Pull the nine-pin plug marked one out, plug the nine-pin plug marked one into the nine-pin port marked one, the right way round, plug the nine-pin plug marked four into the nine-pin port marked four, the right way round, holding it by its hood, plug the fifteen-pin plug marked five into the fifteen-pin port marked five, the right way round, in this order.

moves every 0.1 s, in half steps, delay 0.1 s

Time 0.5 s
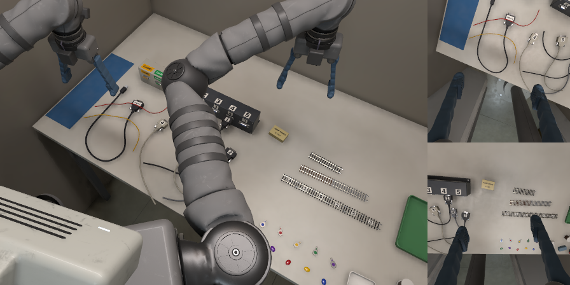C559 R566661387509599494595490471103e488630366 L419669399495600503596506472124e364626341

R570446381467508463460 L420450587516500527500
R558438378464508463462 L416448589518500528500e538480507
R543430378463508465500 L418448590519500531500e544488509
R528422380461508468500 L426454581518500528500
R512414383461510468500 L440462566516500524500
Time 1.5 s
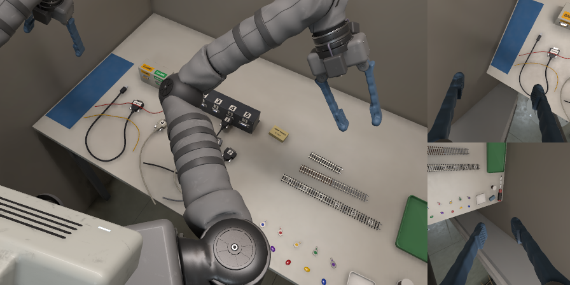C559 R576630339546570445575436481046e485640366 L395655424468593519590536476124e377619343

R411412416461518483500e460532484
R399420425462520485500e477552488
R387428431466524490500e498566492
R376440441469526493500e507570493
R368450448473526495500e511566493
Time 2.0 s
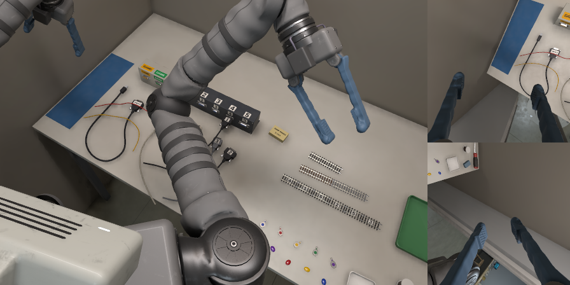C559 R553611321543546422564424491046e478650362 L395655424468593519590536476124e377619343

R363462454478528498500e500556488
R359472461480530502500e499550487
R356484466485530505500e500544488
R352496473490532505500e506546490
R350508479496532507500e511542490
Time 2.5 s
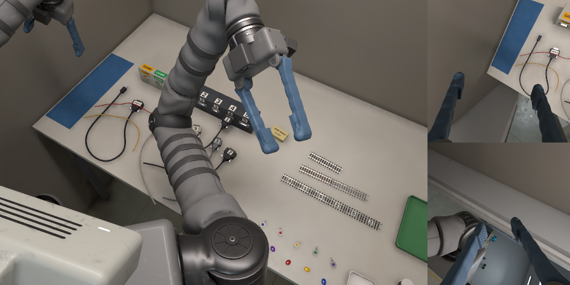C559 R524606312528534410562422490046e478661359 L395655424468593519590536476124e377619343

R350518486501532510500e516538493
R353530493504532512500e524536496
R356540499509532513500e544534502
R360550509514530511500e586530514
R362558517520530513500e632518526
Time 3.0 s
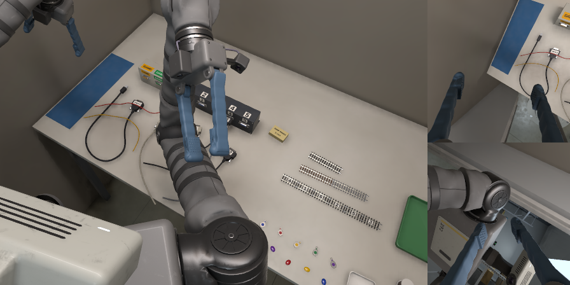C559 R493612310506538408564427474046e484669359 L395655424468593519590536476124e377619343

R368566526525528513500e668496533
R374576534528526513500e678472529
R381586546530524512500e667450524
R389592556535522512500e643434517
R399596564537520512500e616428511
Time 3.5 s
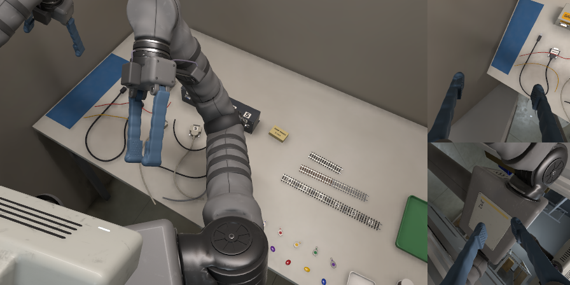C559 R469625316490553415563438454046e510666364 L395655424468593519590536476124e376619343

R408600572541518509500
R418602581542516508500
R429604587546512505500
R440604595547508504500
R449604600549506500500
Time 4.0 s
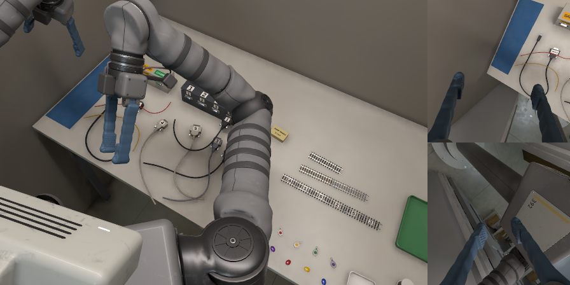C559 R451646331480573435561458433046e526654366 L395655424468593519590536476124e377619343

R462602606549502498500
R472600612549500493500e508466503
R483598617550496491500
R493596621550494489500
R503592623549492486500
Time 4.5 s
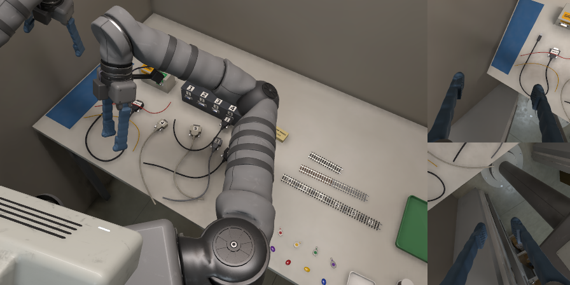C559 R444668353483591463561480423046e529646366 L395655424468593519590536476124e377619343

R511588625547490485500
R520584626545488481500e498476503
R527582626544486478500e493482503
R534580626541486476500
R538580623539484475500
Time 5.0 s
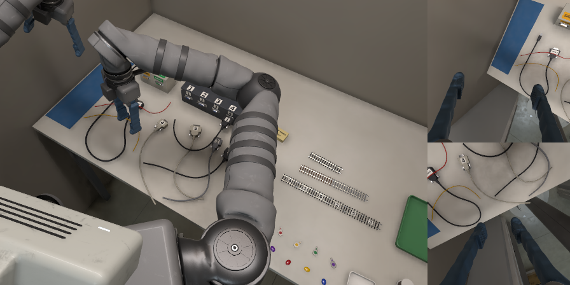C559 R447686379497600493566497425046e529641367 L395655424468593519590536476124e377619343

R542582621536484473500
R543586616533482474500
R542594607528484475500
R538604594521484478500e482522503
R529618577514490485500e480536502
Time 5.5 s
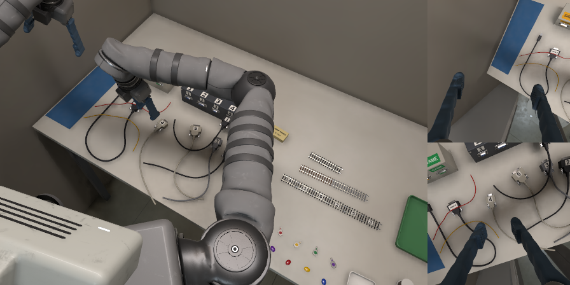C559 R455705403514598516574500433046e526640368 L395655424468593519590536476124e377619343

R518628561e479544499
R510626544e483554497
R505612529501502503500
R502580515500502504500
R500544507
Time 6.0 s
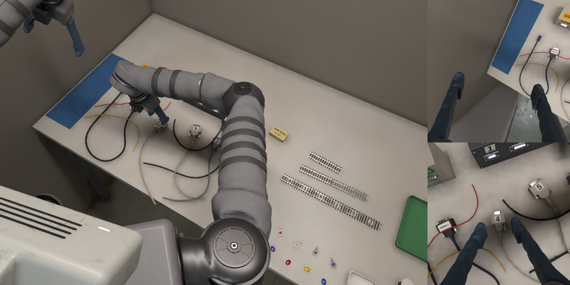C559 R458730414518596519576499435046e521649367 L395655424468593519590536476124e377619343

hold
hold
hold
R502524501
R500546500502498501500
R500556500
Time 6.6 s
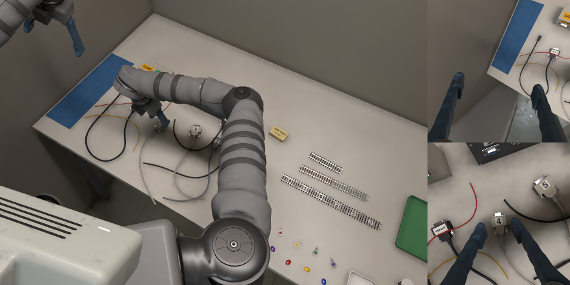C559 R458735415517597520576500435046e521654367 L395655424468593519590536476124e377619343

R500544500
R500528500
R500516500
hold
hold
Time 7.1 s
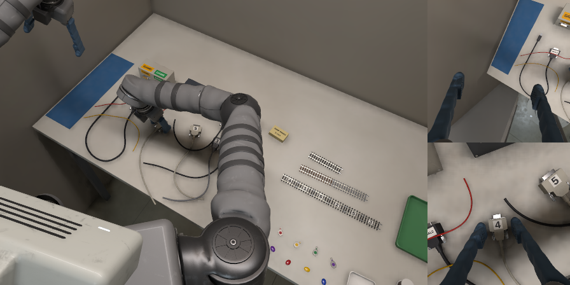C559 R458742415517597520577500436046e520658366 L395655424468593519590536476124e377619343

hold
R500500500500500500460
R500500500500500500460
R500500500500500500460
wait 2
R500500500500500500468
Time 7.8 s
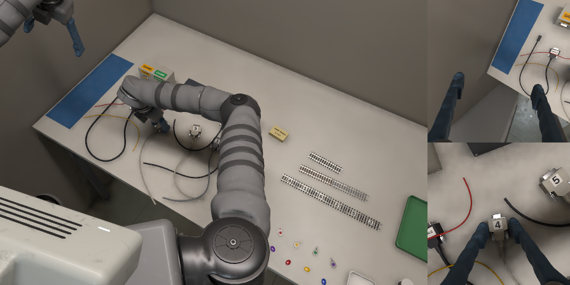C559 R458743414516596521577501436032e520658366 L395655424468593519590536476124e377619343

hold
hold
R497496493500492500500
R491492480500480500500
R483488459500466500500
R476490437498460499500
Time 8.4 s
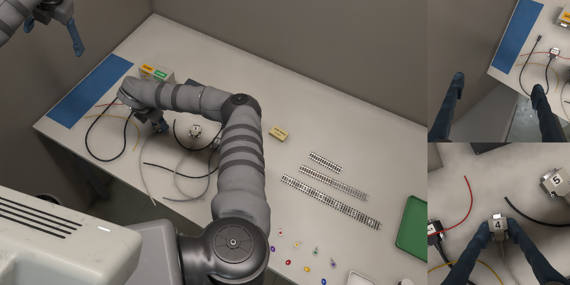C559 R458742413516596521579501439031e521657366 L395655424468593519590536476124e377619343

R468494423498458499500
R463498416498458499500
R466500419498456499500e511502497
R473500431498456499500
R480504452498464499500
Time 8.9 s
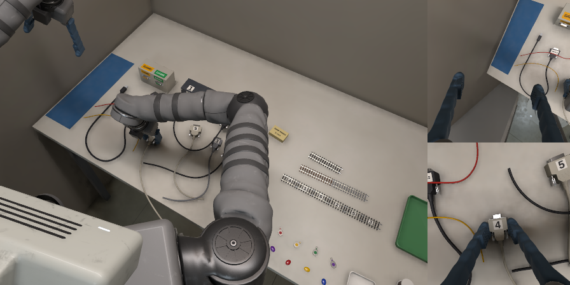C559 R451741398509596525594500466031e524656366 L395655424468593519590536476124e377619343

R488510474
R495512490
R498510496
hold
hold
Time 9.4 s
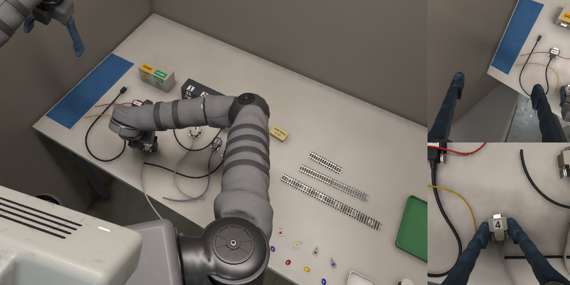C559 R449742392506597526598499481031e525657365 L395655424468593519590536476124e377619343

hold
R500500500500500500513
hold
hold
hold
hold
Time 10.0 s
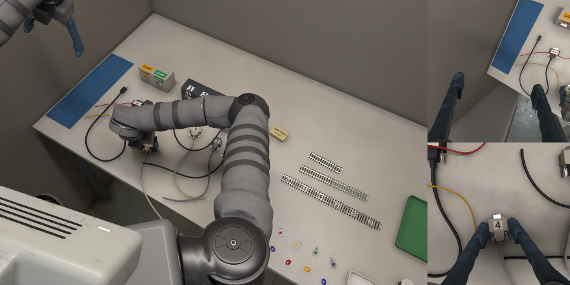C559 R449743392506597526598499481044e525657365 L395655424468593519590536476124e377619343

hold
R500496500
R500476500
R505454503
R528436508500504500500
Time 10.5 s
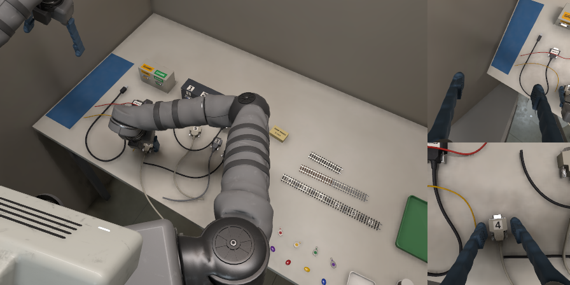C559 R449741392505596526598500481045e525656365 L395655424468593519590536476124e377619343

R557432515500510500500
R588436525500514500500
R608446530499518502500
R621458533497518501500e599472470
R625466534498518499500e599480463
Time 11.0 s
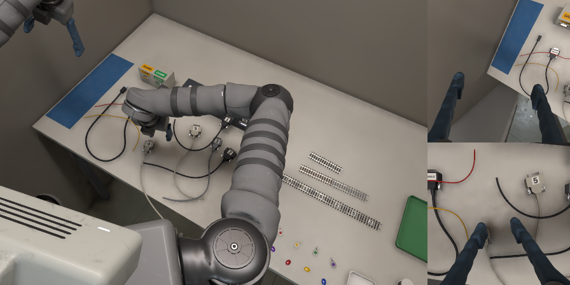C559 R464728396507596525596500473045e537647364 L395655424468593519590536476124e376619343

R628476533498518499500
R630482534500518500500
R630488537500518500500
R630494537500520500500
R629502536501518498500
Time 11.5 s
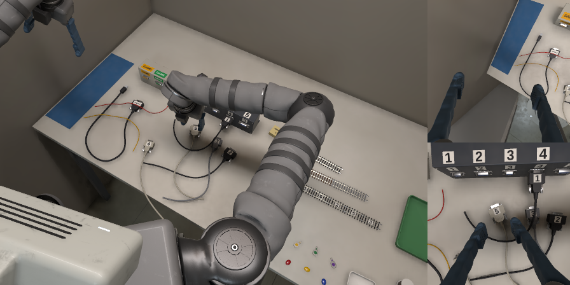C559 R491723404509597524592501461045e557643355 L395655424468593519590536476124e376619343

R628508533501518498500
R612514528500516500500
R591518524500514500500
R556514516
R528508508
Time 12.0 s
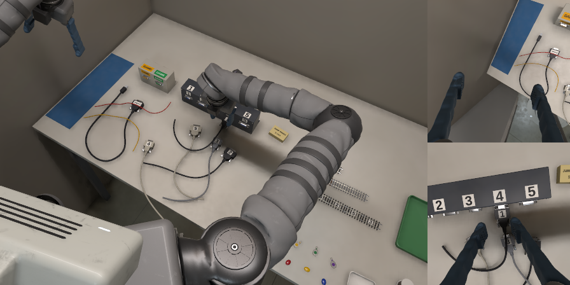C559 R515726411512597522586501450045e571643346 L395655424468593519590536476124e376619343

hold
hold
hold
R501518503
R501534506499502497500
R501544506
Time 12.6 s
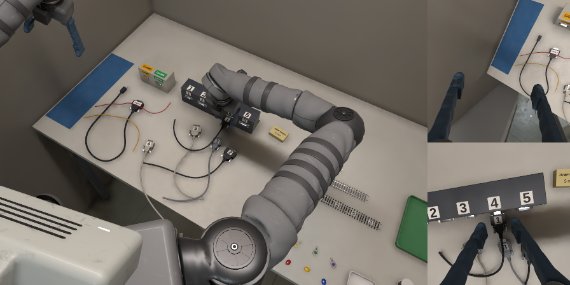C559 R516726411513597522586501449045e571643345 L395655424468593519590536476124e377619343

R501538503
R502526501
hold
R500506500
R500502500
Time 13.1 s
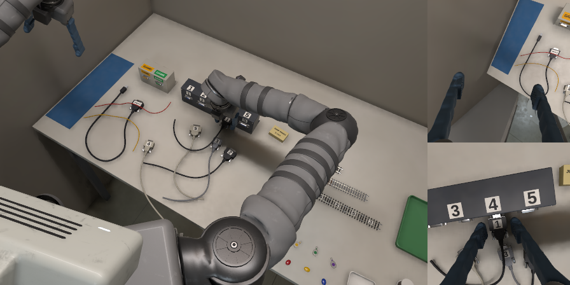C559 R517733412514597522586499448045e569646346 L395655424468593519590536476124e377619343

R500502500500500500460
R500500500500500500460
R500500500500500500460
hold
R500500500500500500460
hold
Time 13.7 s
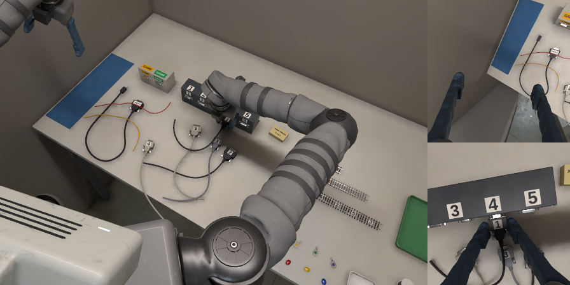C559 R517734412514597522586499448032e569647346 L395655424468593519590536476124e377619343

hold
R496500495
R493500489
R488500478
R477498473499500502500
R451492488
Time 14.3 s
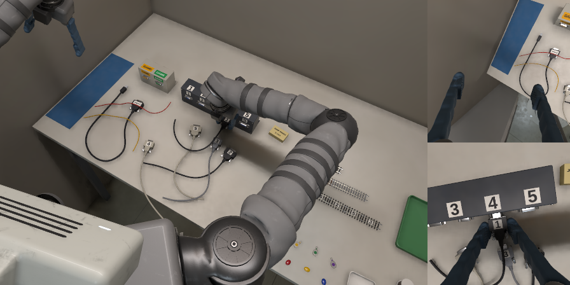C559 R516734410514596523586499448031e569647346 L395655424468593519590536476124e377619343

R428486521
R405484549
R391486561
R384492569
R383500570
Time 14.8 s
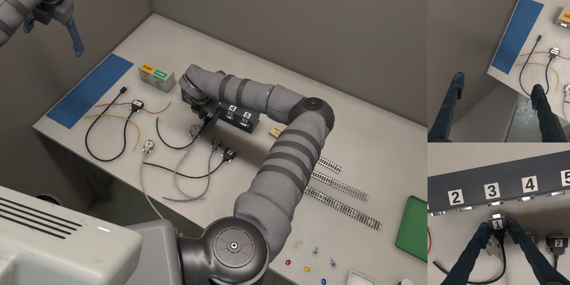C559 R496731418514597521586499448032e553647357 L395655424468593519590536476124e377619343

R392506567
R409512559
R436514549
R461512539
R481508526
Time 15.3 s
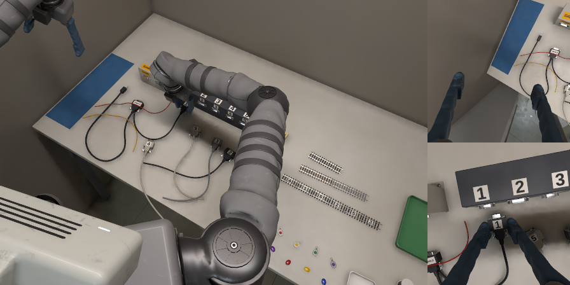C559 R479733429514597521586499448031e535649365 L395655424468593519590536476124e377619343

hold
hold
hold
hold
R500498500495502504500
R502498501487502509500
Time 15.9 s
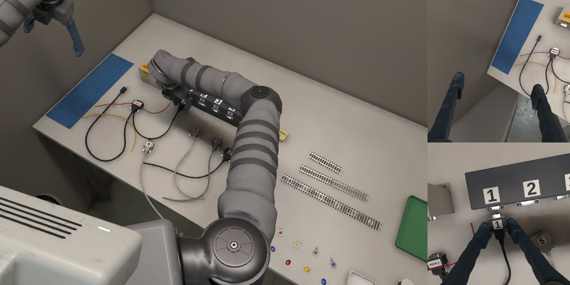C559 R478734431514597522586500448031e531650365 L395655424468593519590536476124e377619343

R502498504484504511500
R502500504485502512500
R501500503490502508500
hold
hold
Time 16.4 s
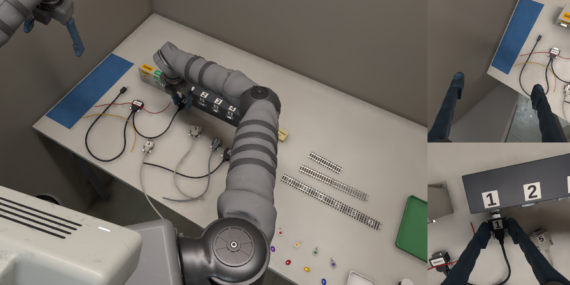C559 R478734432508599513585501447031e531651365 L395655424468593519590536476124e377619343

hold
R501498503
hold
R503498507
R505500510
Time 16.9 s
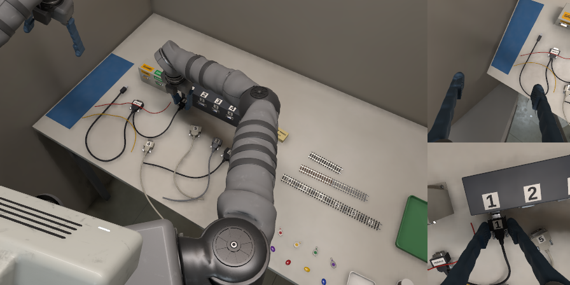C559 R478734432507599512585501447031e530651366 L395655424468593519590536476124e377619343

R508500514
R510500518
R512500519502500501500
R513500520
hold
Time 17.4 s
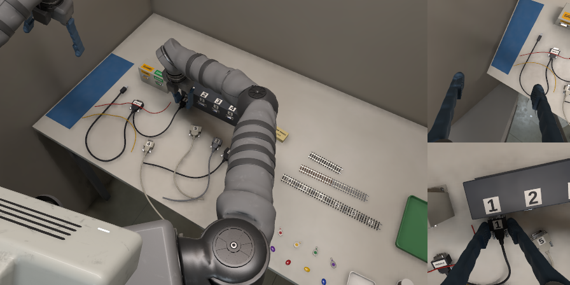C559 R479733434506599511584500446031e529651366 L395654424468593519590536476124e377619343

R509500515
R504500505
R499500497
R498500496
hold
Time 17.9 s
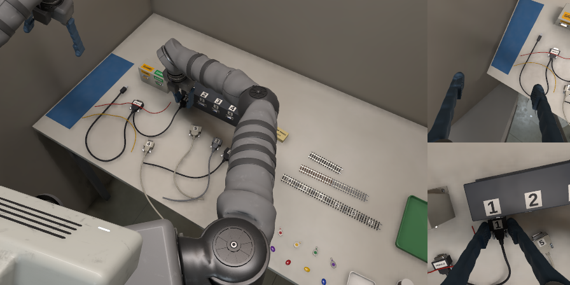C559 R479734434506599513585501447031e530651366 L395655424468593519590536476124e377619343

hold
hold
R498500496500500500510
hold
hold
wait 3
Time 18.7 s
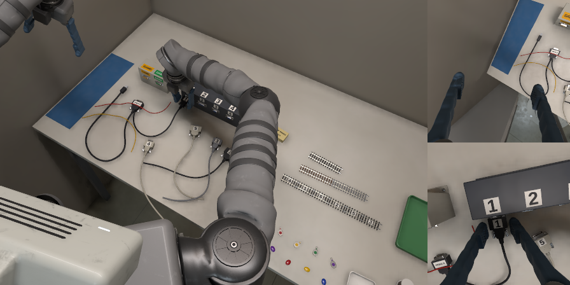C559 R479734434507599513585501447042e530651366 L395655424468593519590536476124e376619343

R500490500
R500470500
R488456485500496500504
R467456455501488498500e520480498
R443468422505480496500
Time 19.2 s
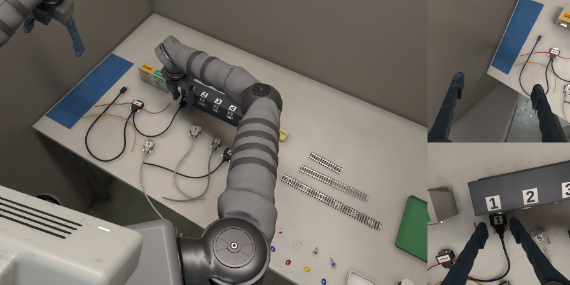C559 R478729433506599513585502448042e531648366 L395655424468593519590536476124e377619343

R428480400508474495500
R418490390508472495500
R416500386507470497500
R417512384505470496500
R418522387505470496500
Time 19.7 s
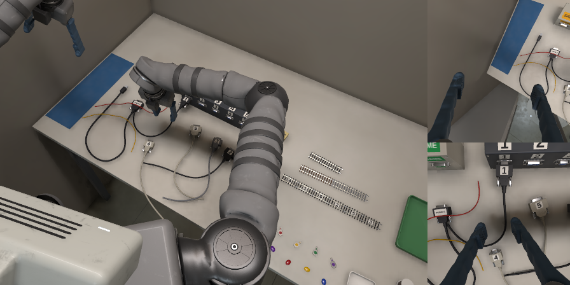C559 R463725411506598520594501465046e534646365 L395655424468593519590536476124e377619343

R426534397505474496500
R437544416505478496500
R458540443504484498500e470530502
R477526469
hold
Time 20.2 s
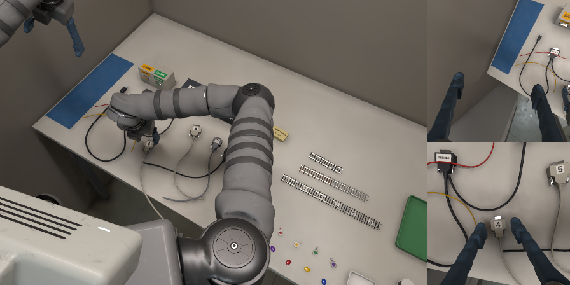C559 R449733393505597525598499481046e527649367 L395655424468593519590536476124e377619343

R499504497500498500500
R500502500
hold
R500504500
R500522500500508500500
R502542501499514502500
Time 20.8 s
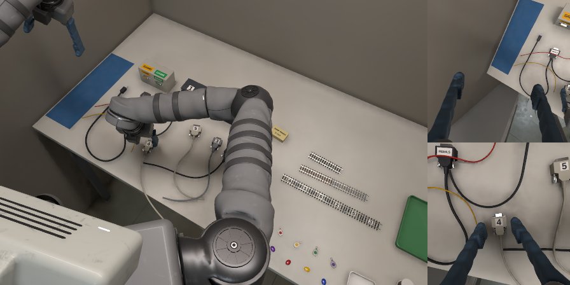C559 R449734392505597525598500483046e526651366 L395655424468593519590536476124e377619343

R502550501
R500544500
R500528500502502501500
R500516500
hold
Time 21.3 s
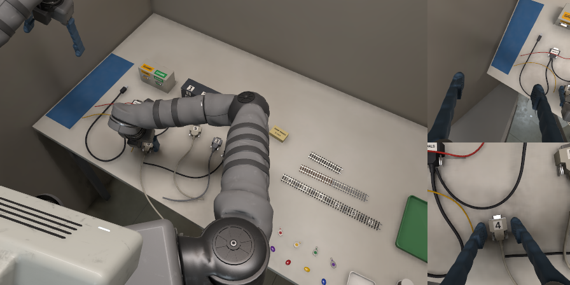C559 R449742392506597525597500476046e525656365 L395655424468593519590536476124e377619343

R500502500
hold
R500500500500500500460
R500500500500500500460
R500500500500500500460
hold
R500500500500500500467
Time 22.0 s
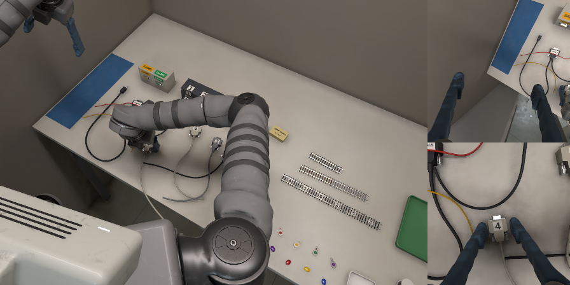C559 R449743392506597525597500476032e525656365 L395655424468593519590536476124e377619343

hold
R500496500
R500478500
R500454500
R502424501500504500500
R509402501498508499500
